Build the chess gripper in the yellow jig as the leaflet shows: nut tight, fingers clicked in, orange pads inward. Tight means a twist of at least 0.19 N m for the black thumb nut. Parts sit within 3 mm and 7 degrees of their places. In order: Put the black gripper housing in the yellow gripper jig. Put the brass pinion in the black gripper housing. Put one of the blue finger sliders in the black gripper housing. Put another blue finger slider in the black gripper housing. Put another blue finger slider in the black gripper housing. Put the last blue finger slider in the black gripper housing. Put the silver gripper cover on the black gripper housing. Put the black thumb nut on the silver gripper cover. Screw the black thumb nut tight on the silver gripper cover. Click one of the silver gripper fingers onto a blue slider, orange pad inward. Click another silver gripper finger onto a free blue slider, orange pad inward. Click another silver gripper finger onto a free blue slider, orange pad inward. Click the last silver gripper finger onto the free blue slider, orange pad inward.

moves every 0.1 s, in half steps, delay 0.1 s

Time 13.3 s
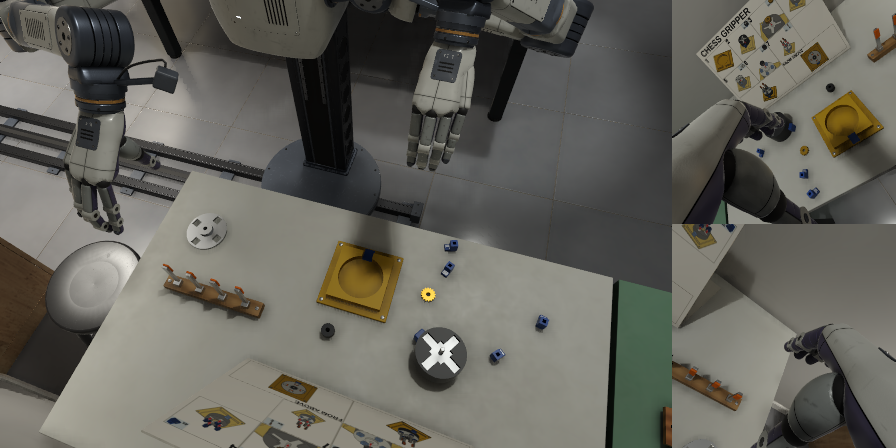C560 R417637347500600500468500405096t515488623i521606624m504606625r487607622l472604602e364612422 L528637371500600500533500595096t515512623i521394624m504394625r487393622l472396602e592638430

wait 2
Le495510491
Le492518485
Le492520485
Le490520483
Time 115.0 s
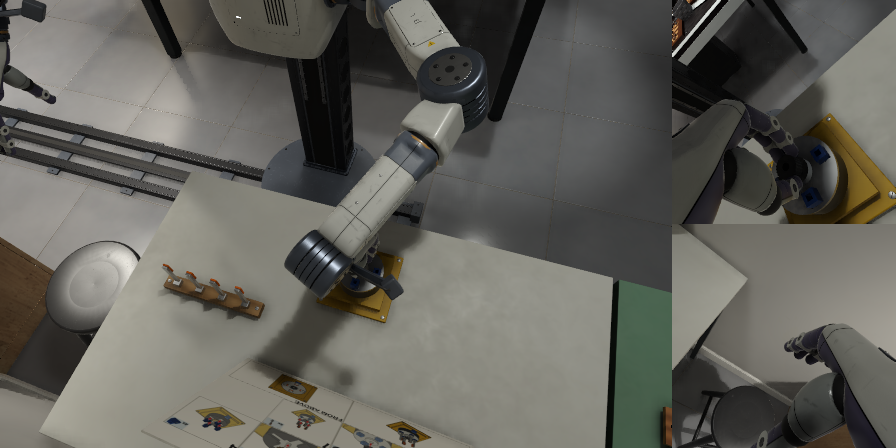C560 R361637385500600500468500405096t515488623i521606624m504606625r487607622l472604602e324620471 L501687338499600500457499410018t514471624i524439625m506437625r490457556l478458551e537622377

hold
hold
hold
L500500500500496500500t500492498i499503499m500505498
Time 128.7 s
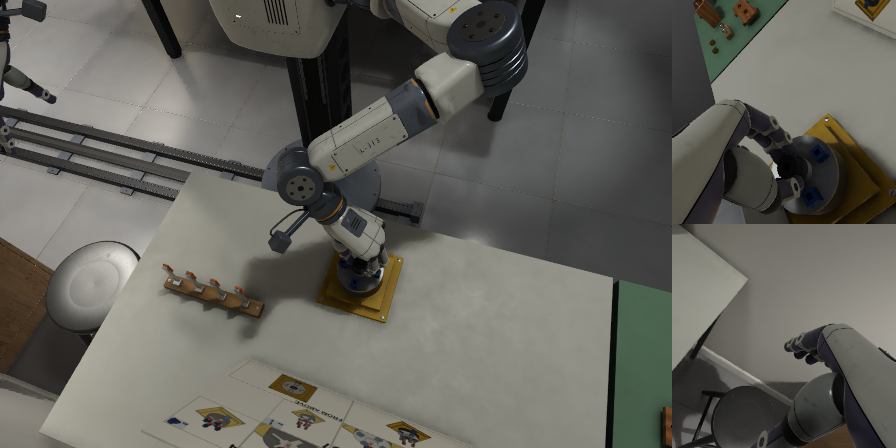C560 R361637385500600500468500405096t515488623i521606624m504606625r487607622l472604602e324620472 L501687338500600501416500554018t516471624i524438625m506438625r490460560l479460555e550609384

L500500502498604500500r500499498l500499498
L498500502498604500500r500499498l500499498e584536559
L500500502500604500500
L500500502500596502500
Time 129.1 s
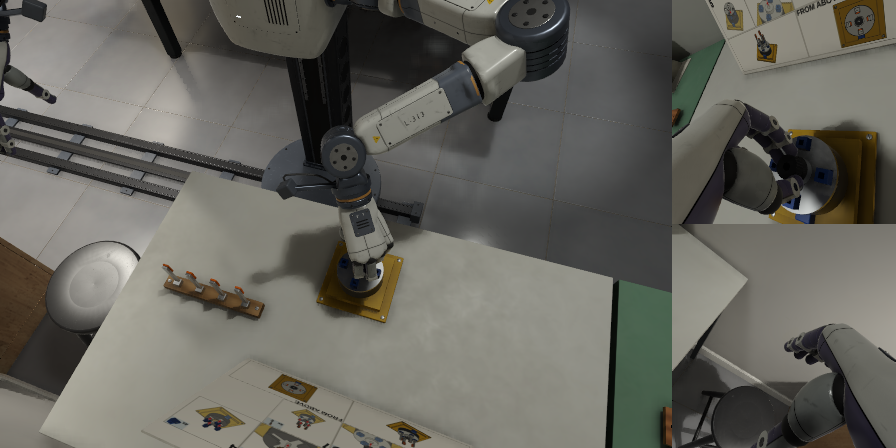C560 R361637385500600500468500405096t515488623i521606624m504606625r487607622l472604602e324620472 L501687338501600500479500598018t515471624i524438625m506437625r490459558l479459552e569615395

L500500502500588502500m500508497r499499499l500499499
L500500502502580502500
L500500502502572500500
L500500500500568500500r500498499e509498511
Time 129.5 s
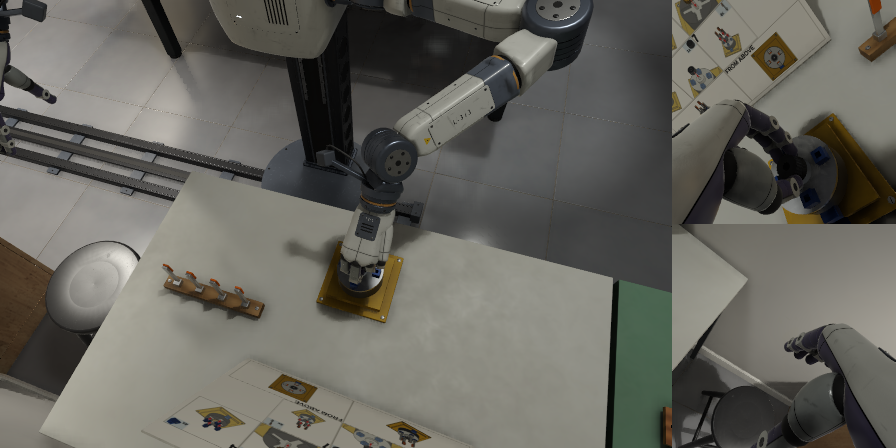C560 R361637385500600500468500405096t515488623i521606624m504606625r487607622l472604602e324620472 L501687338501600500544499590018t515471624i524438625m506437625r490459556l478458551e579619405

L500500500500568502500
L500500500500568502500
L500500500500568500500
L500500500500572500500
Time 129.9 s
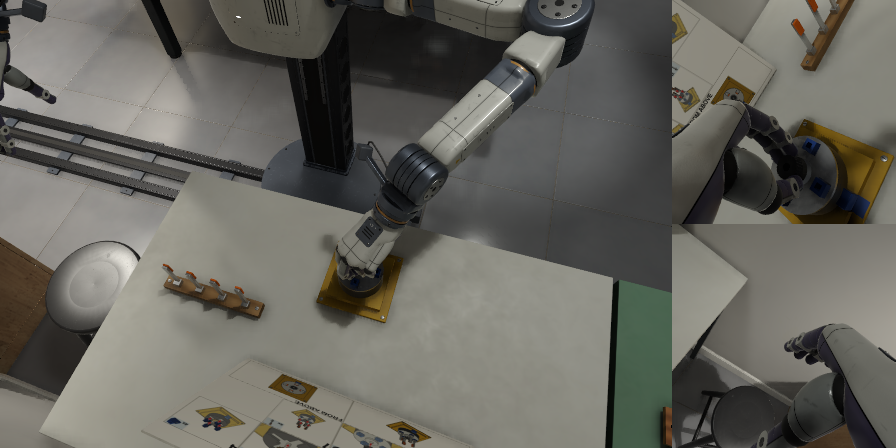C560 R361637385500600500468500405096t515488623i521606624m504606625r487607622l472604602e324620471 L501687338500600500582500557018t515471624i524438625m506437625r490457556l478458551e579620406

L500500500500582500500t501488497i499506499m500506498
L500500500500590500500t500489497i499505499
L500500500500598500500t500488497i499506498m500507498
L500500500500604500500t500489497m500506498e430502438
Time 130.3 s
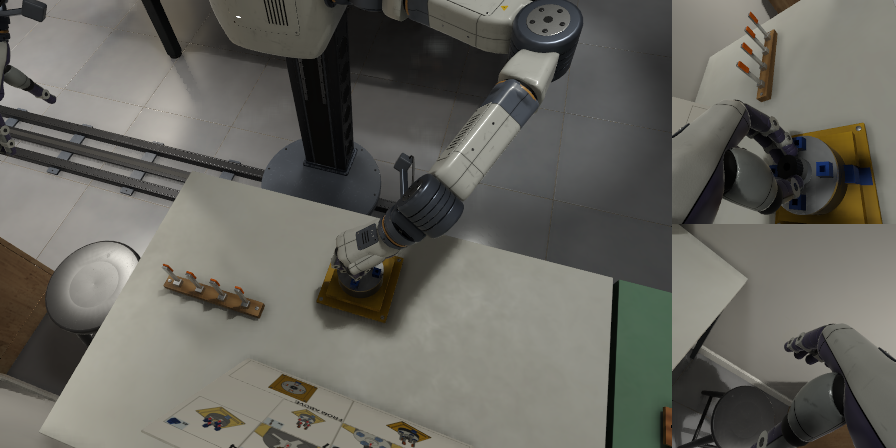C560 R361637385500600500468500405096t515488623i521606624m504606625r487607622l472604602e324620471 L501687338501600500600499502018t515471624i524438626m506437625r490457556l478458551e573622399

L502500500500604500500t500487497m500507498
L502500500500604500500t500486496i499507498m500507497
L500500500500604498500e413504446
L500500500500606496500
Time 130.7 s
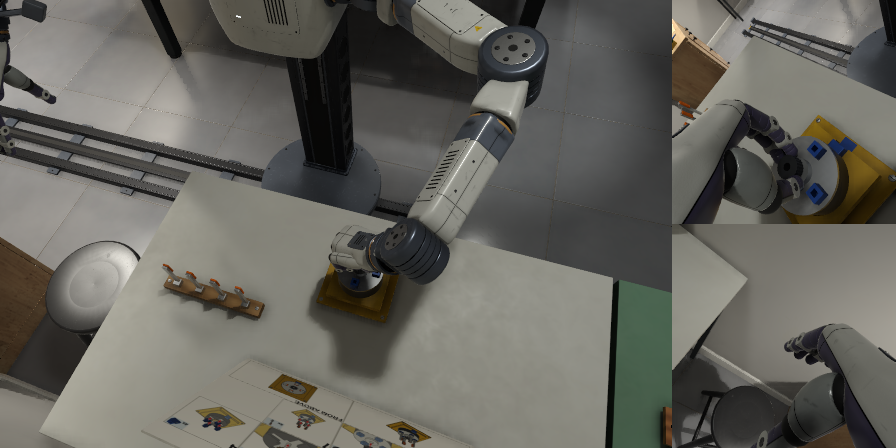C560 R361637385500600500468500405096t515488623i521606624m504606625r487607622l472604602e324620471 L501687339499600499573500432018t515471624i524438625m506438626r490457556l478458551e558624386

L500500500500606496500e419492465
L502500498500604498500
L500500498498606498500e442484480
L500500498498602498500
